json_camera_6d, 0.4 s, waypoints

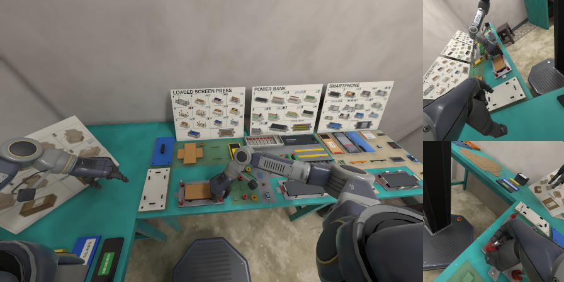R 41 254 624, 8 77 64, -92 29 -25, 15, tips 15 26 124, 15 68 126, 7 43 70, -10 41 62, -22 40 56. L -367 156 522, 0 65 76, -97 20 -17, 54, tips 15 0 124, 15 -94 125, 6 -44 74, -10 -40 66, -21 -40 59. Base. Camera 667, 0 -65 -76
{"right": {"position": [0.041, 0.254, 0.624], "rotation": [0.376, 0.568, -0.732, -0.923, 0.295, -0.246], "gripper": 0.015, "thumb": [0.015, 0.026, 0.124], "index": [0.015, 0.068, 0.126], "middle": [0.007, 0.043, 0.070], "ring": [-0.010, 0.041, 0.062], "little": [-0.022, 0.040, 0.056]}, "left": {"position": [-0.367, 0.156, 0.522], "rotation": [0.258, 0.730, -0.633, -0.966, 0.198, -0.165], "gripper": 0.054, "thumb": [0.015, 0.000, 0.124], "index": [0.015, -0.094, 0.125], "middle": [0.006, -0.044, 0.074], "ring": [-0.010, -0.040, 0.066], "little": [-0.021, -0.040, 0.059]}, "base": [0.000, 0.000, 0.000]}

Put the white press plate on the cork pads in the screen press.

{"right": {"position": [0.031, 0.208, 0.573], "rotation": [0.376, 0.568, -0.732, -0.923, 0.295, -0.246], "gripper": 0.016, "thumb": [0.015, 0.026, 0.124], "index": [0.015, 0.068, 0.125], "middle": [0.006, 0.044, 0.074], "ring": [-0.010, 0.041, 0.065], "little": [-0.021, 0.039, 0.060]}, "left": {"position": [-0.367, 0.156, 0.522], "rotation": [0.258, 0.730, -0.633, -0.966, 0.198, -0.165], "gripper": 0.054, "thumb": [0.015, 0.000, 0.124], "index": [0.015, -0.094, 0.125], "middle": [0.006, -0.044, 0.074], "ring": [-0.010, -0.040, 0.065], "little": [-0.021, -0.040, 0.059]}, "base": [0.000, 0.000, 0.000]}
